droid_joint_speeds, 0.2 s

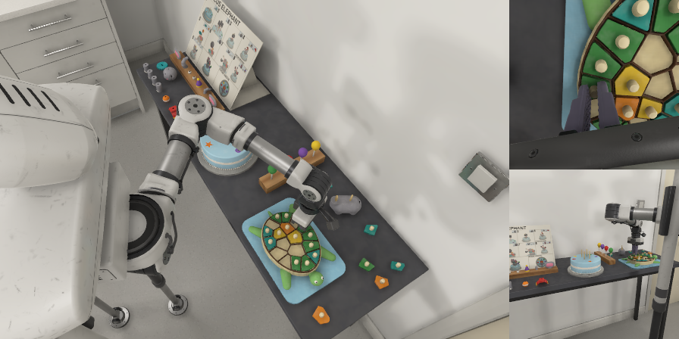R joints -74 94 102 117 91 77 5, 655 122 837, 0 -1 -100, -73 -68 1, 11. Torso joints 642. Base. Camera 424 -318 1828, 9 56 -83, 99 -16 0

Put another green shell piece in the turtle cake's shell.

[-0.01, 0.00, 0.01, 0.01, 0.00, 0.00, 0.00, 0.77, 0.000, 0.000, 0.000, 0.00]
